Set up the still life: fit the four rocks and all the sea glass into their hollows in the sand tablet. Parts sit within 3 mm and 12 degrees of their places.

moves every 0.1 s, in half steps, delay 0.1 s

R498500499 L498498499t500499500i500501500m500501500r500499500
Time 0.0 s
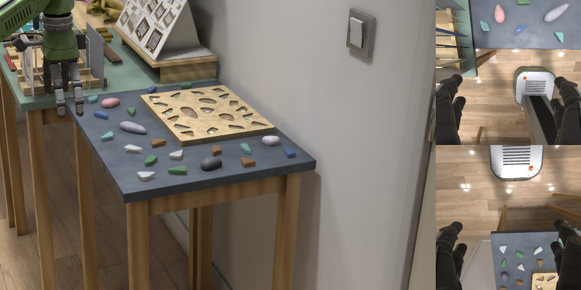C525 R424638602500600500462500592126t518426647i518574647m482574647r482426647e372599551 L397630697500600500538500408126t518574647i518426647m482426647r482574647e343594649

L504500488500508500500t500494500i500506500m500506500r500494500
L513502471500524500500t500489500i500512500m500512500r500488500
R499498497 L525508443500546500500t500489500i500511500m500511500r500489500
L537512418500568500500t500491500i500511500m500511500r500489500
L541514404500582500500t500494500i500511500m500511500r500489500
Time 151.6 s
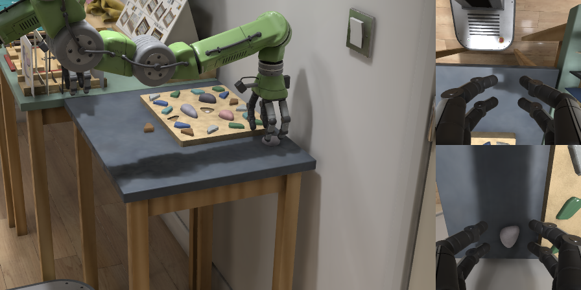C525 R536679661500600500457500590057t518464646i518537646m482537647r482464646e467625629 L411671708503600501460500592030t518523647i518477646m482477647r482523646e340632684

R498522499t500508500i500492500m500492500r500508500
R497536501t500512500i500488500m500488500r500512500
R497530501t500512500i500488500m500488500r500512500
R496518500t500510500i500489500m500489500r500511500
Rt500503499i500495499m500495499r500505499
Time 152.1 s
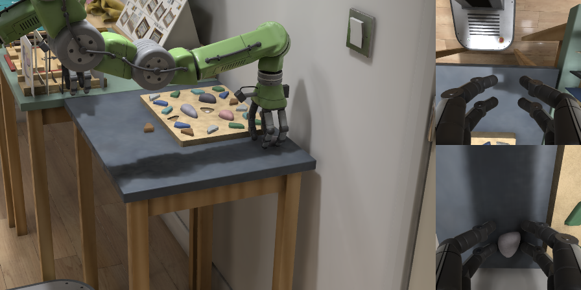C525 R536685662500600500457500590032t518477646i518525646m482524647r482476647e466627629 L411671708503600501460500592030t518523647i518477646m482477647r482523646e340632684

R498502499t500505498i500492497m500491497r500509497
hold
Rt500505499i500494498m500490497r500510497
hold
Ri500498500
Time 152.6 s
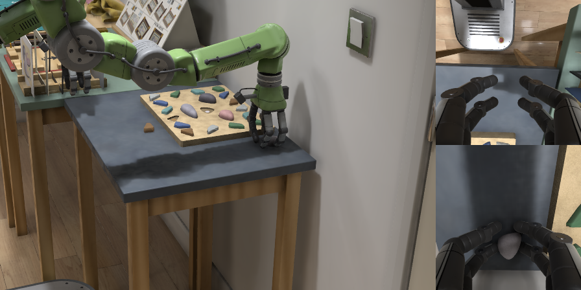C525 R536686662500600500457500590015t518484645i518515644m482522646r482478646e466628629 L411671708503600501460500592030t518523647i518477646m482477647r482523646e340632684

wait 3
R498498499
R498486499
R498474499
R498460499
R498454499
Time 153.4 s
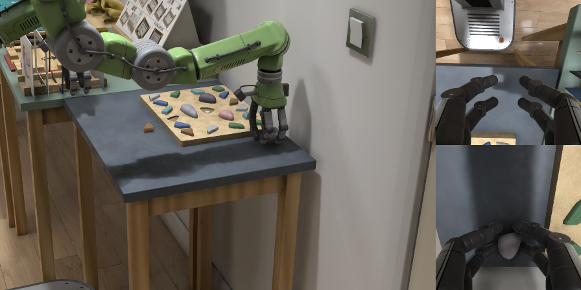C525 R536683662500600500457500590013t518485644i518514644m482522646r482478646e466627629 L411671708503600501460500592030t518523647i518477646m482477647r482523646e340632684

R497460501500496500500
R493470505500486500500
R484482514500460500500
R475494523499434502500
R468500531498418499500
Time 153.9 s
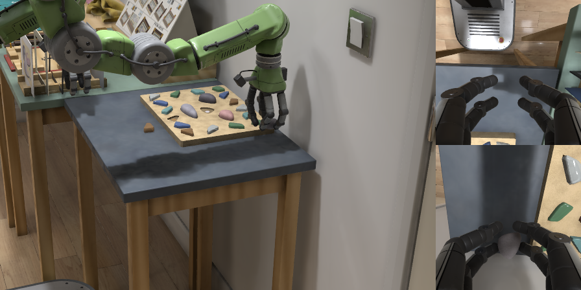C525 R534675663500600501444500583013t518485644i518514644m482522646r482478646e465624629 L411671708503600501460500592030t518523647i518477646m482477647r482523646e340632684

R463498540500410500500
R463498544500408500500
R465498545500406500500
R466498548500406500500
R467498550500406500500
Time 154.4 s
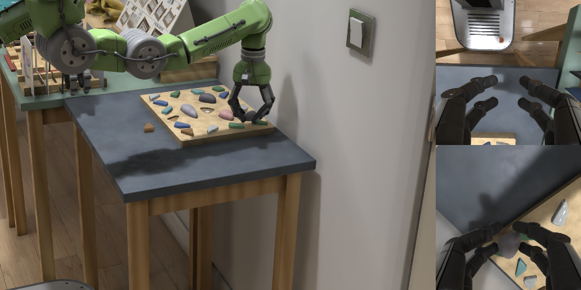C525 R525675674500600500401500514013t518485644i518514644m482522646r482478646e460623633 L411671708503600501460500592030t518523647i518477646m482477647r482523646e340632684

R466500552500406500500
R463498553502410501500
R460498554502424501500
R458498555500442500500
R456500554500464500500e483488523
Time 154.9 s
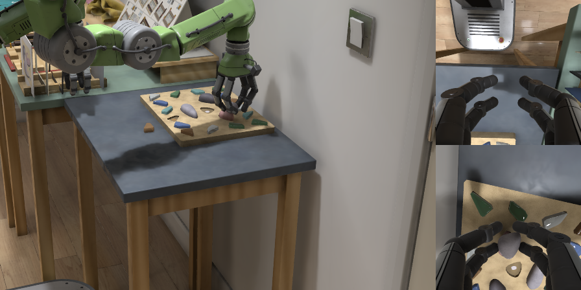C525 R516675689500600500424500435013t518485644i518514644m482522646r482478646e457619640 L411671708503600501460500592030t518523647i518477646m482477647r482523646e340632684

R453502550503484499500
R456508545
R461516536500500500500
R473514526
R483514516
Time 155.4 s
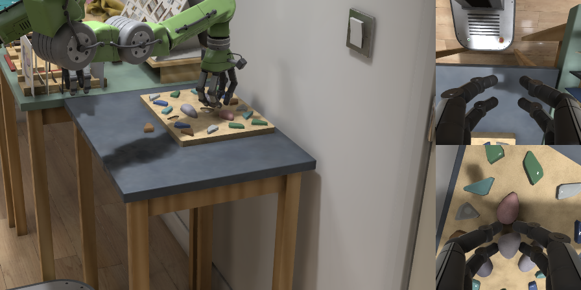C525 R504677702500600500436500423013t518485644i518514644m482522646r482478646e453619645 L411671708503600501460500592030t518523647i518477646m482477647r482523646e340632684

R492512507
R497510501
R499504497
hold
hold
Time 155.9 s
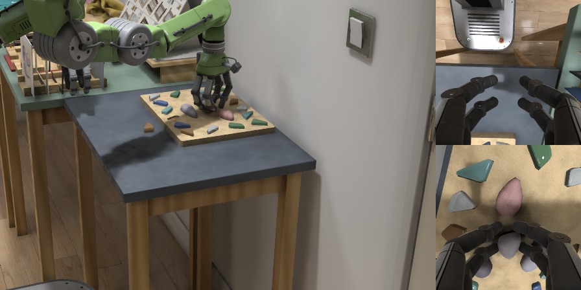C525 R502680705500600500436500423013t518485644i518514644m482522646r482478646e452620646 L411671708503600501460500592030t518523647i518477646m482477647r482523646e340632684

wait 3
R499498497
hold
hold
R497500496500502500500
R496502498
R496504498500502500500
R496504498
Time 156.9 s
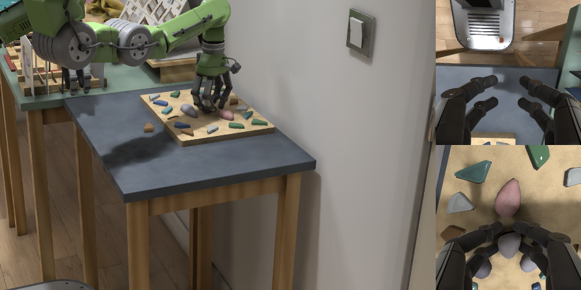C525 R502680705500600500435500424013t518485644i518514644m482522646r482478646e452621646 L411671708503600501460500592030t518523647i518477646m482477647r482523646e340632684

R498504499
hold
R499500497
hold
hold
hold
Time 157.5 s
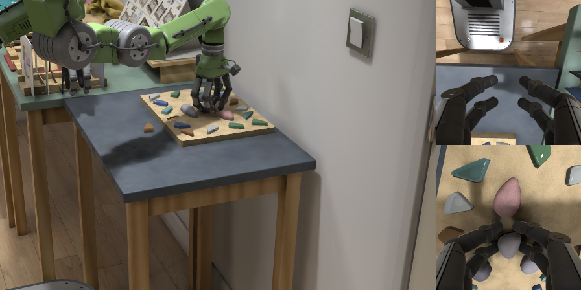C525 R502682705500600500435500424013t518485644i518514644m482522646r482478646e451621646 L411671708503600501460500592030t518523647i518477646m482477647r482523646e340632684

Rt500498501i500501501m500492498r500508498
R498496499t500493501i500507502m500498499r500502499
Rt500487501i500514502m500505500r500495500
R499500497t500488501i500514502m500507500r500492500
Rt500492501i500510501m500507501
R499498497
R498490499
